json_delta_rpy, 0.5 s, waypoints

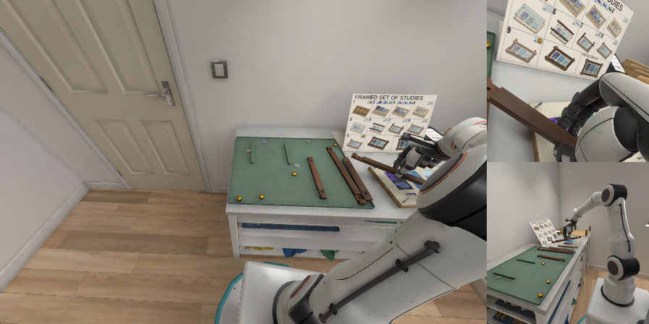R 562 -411 103, 0 0 -100, 87 -49 0, 19, tips 21 47 175, 33 88 178, 9 88 177, -14 61 79, -31 60 72. Base. Camera 21 167 609, 70 10 -71, 15 -99 0

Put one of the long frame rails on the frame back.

{"arm": {"position": {"x": -39.3, "y": -91.1, "z": -0.7}, "rotation": {"roll": 0.0, "pitch": -0.9, "yaw": 23.6}, "grip": 0.03, "thumb": {"thumb_x": 2.0, "thumb_y": 35.0, "thumb_z": -14.0}, "index": {"index_x": -2.6, "index_y": -18.6, "index_z": -6.3}, "middle": {"middle_x": -0.6, "middle_y": -17.7, "middle_z": -8.2}, "ring": {"ring_x": -0.5, "ring_y": -0.2, "ring_z": -0.1}, "little": {"little_x": 0.6, "little_y": -0.1, "little_z": 0.1}}}
